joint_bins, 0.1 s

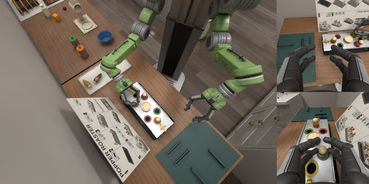R joints 6 -11 57 55 86 -97 47, 587 -45 964, 35 79 -50, 92 -40 0, 6, tips 18 -14 144, 18 9 143, -18 20 146, -18 -20 146. L joints 23 -37 89 70 70 -111 83, 542 236 1070, 61 -36 -71, -50 -86 0, 41, tips 18 29 146, 18 -28 146, -18 -29 146, -18 29 147. Torso joints 738. Base. Camera 769 95 1674, -32 -20 -93, -46 89 -3

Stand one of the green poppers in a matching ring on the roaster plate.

128 128 128 128 128 128 128 12 128 128 128 128 128 128 128 128 128 128 128 128 128 128 128 128 128 128 128 83 128 128 128 128 128 128 128 128 128 128 128 128 128 128 128 128
